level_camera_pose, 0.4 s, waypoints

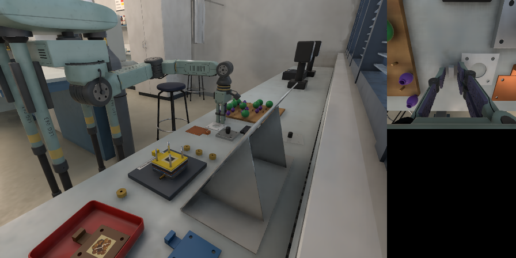R 144 362 915, 0 100 0, -57 0 -82, 26. Base. Camera 386, 0 42 91, 100 1 0
R536591479500600500443500418026 B500500500

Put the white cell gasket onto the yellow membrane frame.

R536590479500600500443500418000
